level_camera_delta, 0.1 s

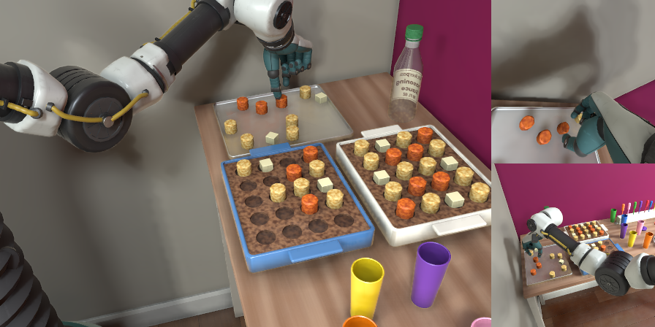R 37 437 801, 1 100 0, 38 0 93, 20, tips 15 23 124, 15 72 126, 6 44 74, -10 40 66, -22 39 59. Base. Camera 487, -5 61 79, 100 8 0

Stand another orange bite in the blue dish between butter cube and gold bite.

R499517500500500501499t500500500i500500500m500500500l500500500 B500500500
